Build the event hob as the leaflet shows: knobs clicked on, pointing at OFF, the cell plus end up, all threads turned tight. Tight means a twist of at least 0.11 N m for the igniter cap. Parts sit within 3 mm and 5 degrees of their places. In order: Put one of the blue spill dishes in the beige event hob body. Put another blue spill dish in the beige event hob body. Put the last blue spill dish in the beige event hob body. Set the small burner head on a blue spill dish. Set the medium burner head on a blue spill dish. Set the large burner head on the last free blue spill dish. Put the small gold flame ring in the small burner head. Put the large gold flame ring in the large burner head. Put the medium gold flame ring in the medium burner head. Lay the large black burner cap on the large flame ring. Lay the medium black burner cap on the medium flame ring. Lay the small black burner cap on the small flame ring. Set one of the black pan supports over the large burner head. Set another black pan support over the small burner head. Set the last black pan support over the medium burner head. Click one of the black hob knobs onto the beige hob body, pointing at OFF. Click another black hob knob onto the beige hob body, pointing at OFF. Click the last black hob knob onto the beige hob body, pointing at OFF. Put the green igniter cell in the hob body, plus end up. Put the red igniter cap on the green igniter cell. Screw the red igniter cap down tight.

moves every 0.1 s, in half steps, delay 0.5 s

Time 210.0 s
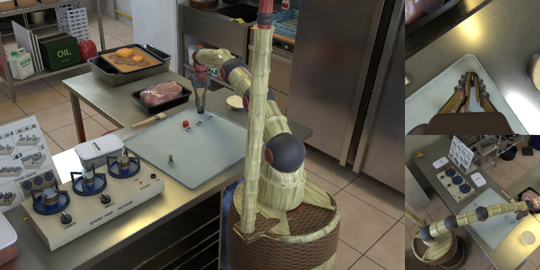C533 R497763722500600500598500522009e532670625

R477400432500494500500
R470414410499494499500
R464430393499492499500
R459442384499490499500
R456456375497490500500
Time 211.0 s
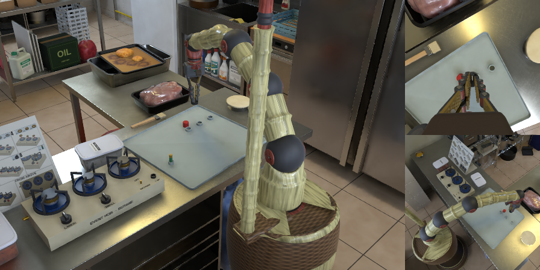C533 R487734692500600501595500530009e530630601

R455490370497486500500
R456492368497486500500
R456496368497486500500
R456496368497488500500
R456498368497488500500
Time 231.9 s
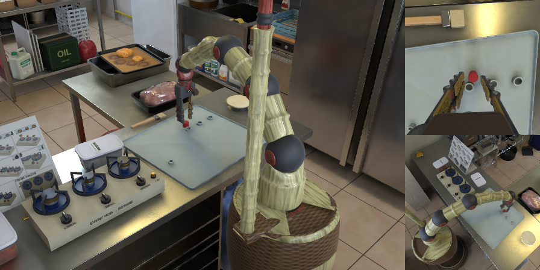C533 R478759687500600499576501565043e523641605

hold
hold
hold
hold
hold
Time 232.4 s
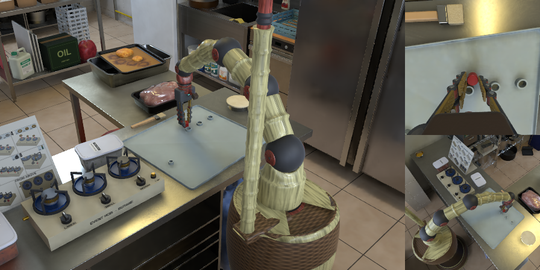C533 R478762687500600500576500565029e523642605

R503494500
hold
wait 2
R503480497
R501458493500496500500
R497426482501482501500
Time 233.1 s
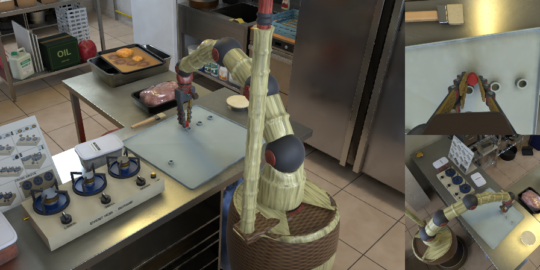C533 R478762687500600500576500565028e523642605

R495408463500466500500
R488402436500448500500
R480410411499434499500
R473428388499424499500
R473444380499418499500
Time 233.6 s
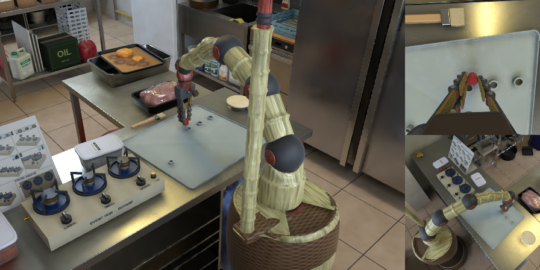C533 R478755685500600500573500569028e524637602

R474462375497412497500
R474472378497410497500
R474482381497410497500
R474488384497410500500
R474490384497410500500
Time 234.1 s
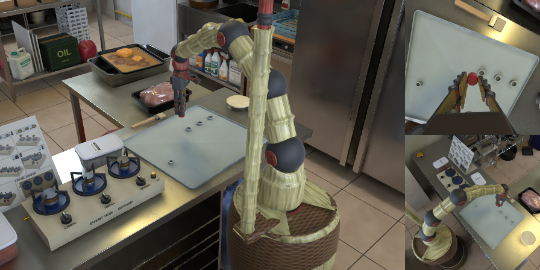C533 R473735663500600501524499597028e526618584

R477494384497410500500
R476496382499410499500
R476498382499410499500
R473500380499410501500
R473500377497410500500
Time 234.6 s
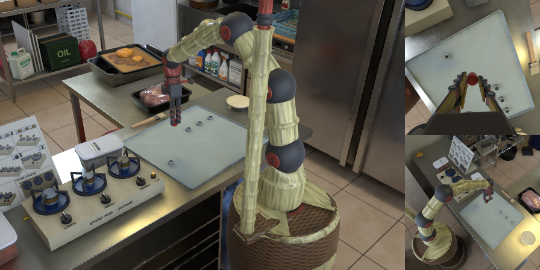C533 R466731634500600501449499586028e528607566

R475502371497412500500
R474504370497416500500
R474508370497426500500
R474510375499434501500
R478516392497450500500
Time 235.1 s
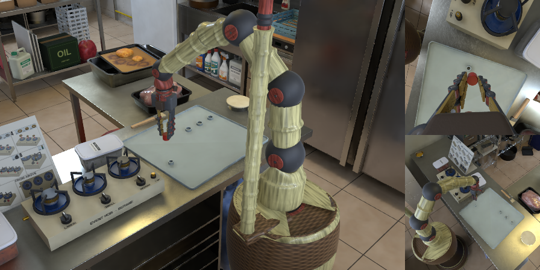C533 R460731604500600501403500525028e529602551

R483520413497464500500
R490524445497482500500
R495522472
R499512492
hold
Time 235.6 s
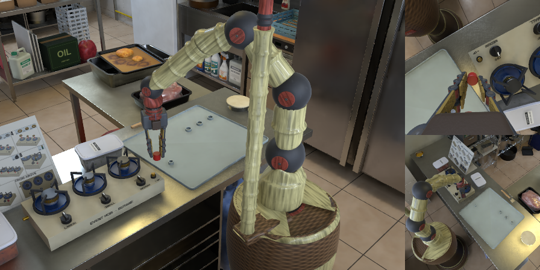C533 R453734573500600501407501464028e529600539

hold
hold
hold
hold
hold
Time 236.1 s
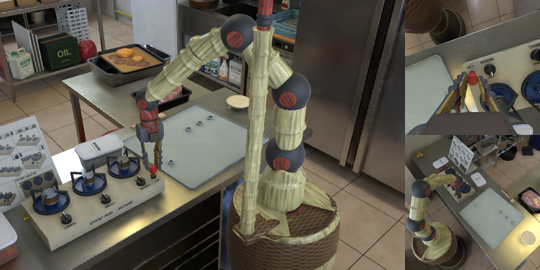C533 R451739565500600500410500456028e527601538

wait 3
R504500498
R503504500
R503506500
R503506500
R504508498
R504508498
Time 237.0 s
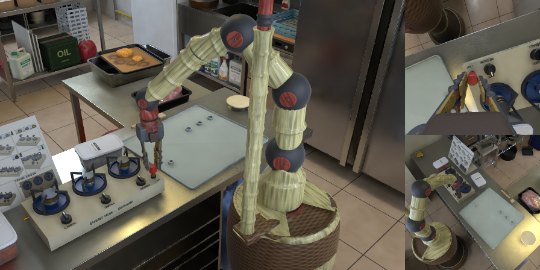C533 R451739565500600500410500457028e526601538

R503508500
R501506499
R503508500
R503508500
R503508500
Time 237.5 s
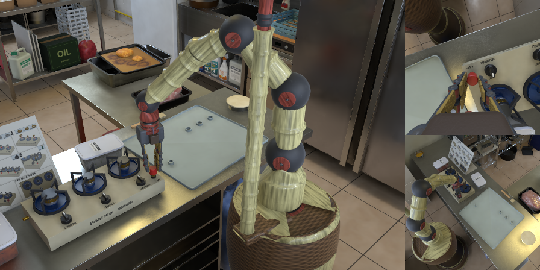C533 R451742565500600500410500457028e525602538

R503506500
R503496500
hold
hold
hold
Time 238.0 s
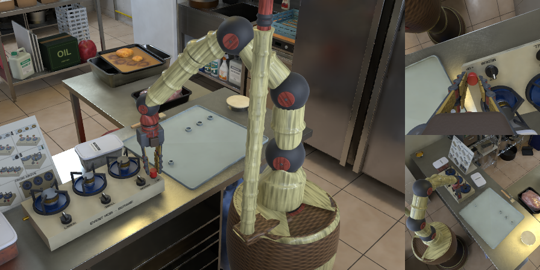C533 R451744565500600500410500457028e524603539

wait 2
R501498499500526500500
R501500499500556500500
R501500499501586501500
R501502499500602500500
R500502500499612501500
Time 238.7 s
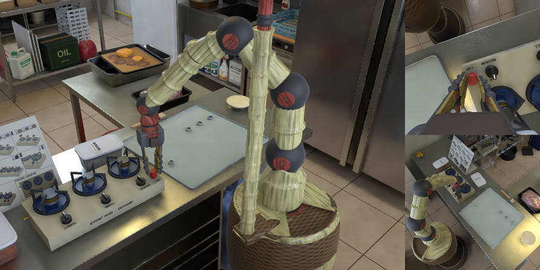C533 R451744565500600500410500457028e524603539

R499502499499614501500
R499502499499614501500
R497502500499614501500
R497502500499616501500
R497502500500616503500
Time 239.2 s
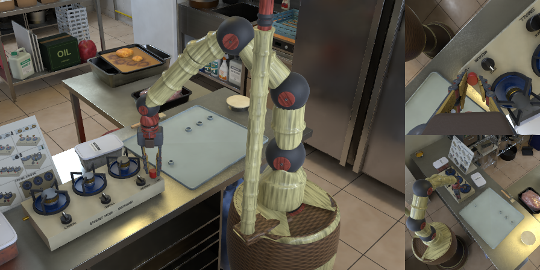C533 R451744565500600500401500517028e523603539

R499502501500614503500
R497502503500614503500
R497502503500614503500
R497502503500616503500
R497502503500616503500
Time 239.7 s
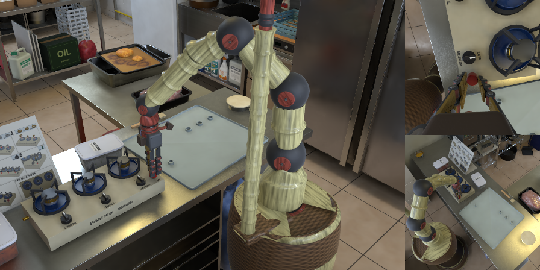C533 R451744565501600500460500592028e523604539

R499502504500616503500
R499502504500614503500
R499502504501614501500
R499502504501614501500
R502502504503616503500
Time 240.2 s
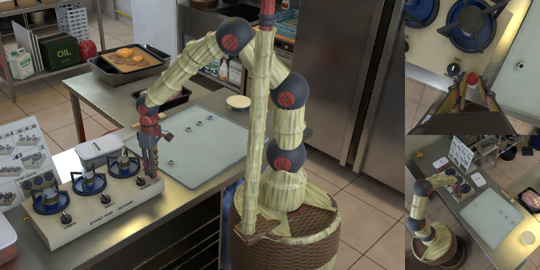C533 R451745565501600500555500584028e522604539

R502502504503616503500
R502502504503614503500
R502502504501614501500
R503502503501614501500
R503502503501616501500
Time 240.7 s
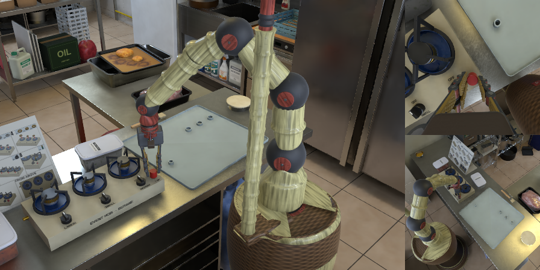C533 R451745565501600499600499500028e522604539

R503502503501612501500
R503502503501596501500
R503502503501576501500
R503502503501546501500
hold
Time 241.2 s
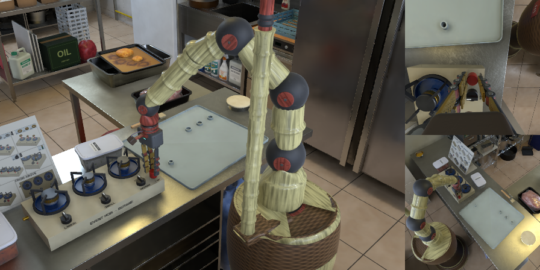C533 R451745565501600499555499416028e523604539

hold
hold
R503496500500500500500
hold
hold
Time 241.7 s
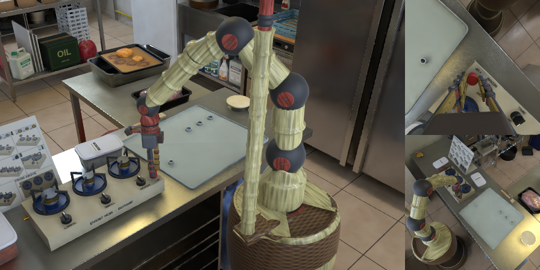C533 R451745565500600499492499400028e523603539

hold
R504496498
hold
hold
hold
R504496498500500500512
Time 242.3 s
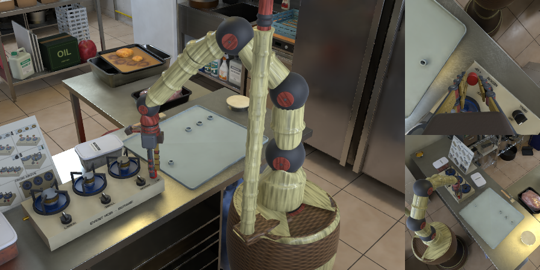C533 R451745565500600499492499400028e523603539

R503498500
R503500503501500501500
hold
hold
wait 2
R501496499
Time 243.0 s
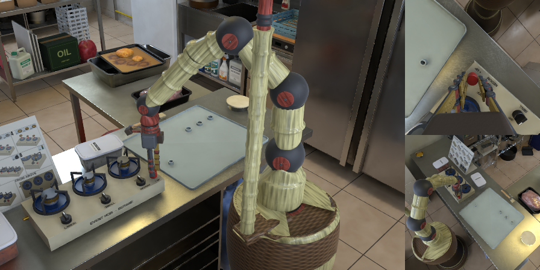C533 R451745565500600499492499400031e523603539

R501496499500492500500
R501494499500468500500
R501494499500438500500
R501494499501408501500
R501496499501388501500
R504496498501378499500
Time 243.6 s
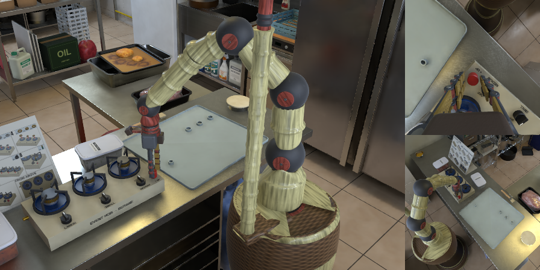C533 R451745565500600500494500400040e523603539

R503496500501376499500
R503496500500376500500
R503496500500376500500
R503496500500376500500
R503498500500376500500
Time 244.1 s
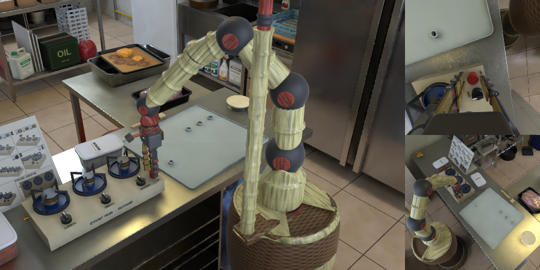C533 R451745565500600500567500425040e523603539

R503498500500376500500
R503498500500376500500
R503496500501376501500
R503496500501376501500
R504496498501376499500
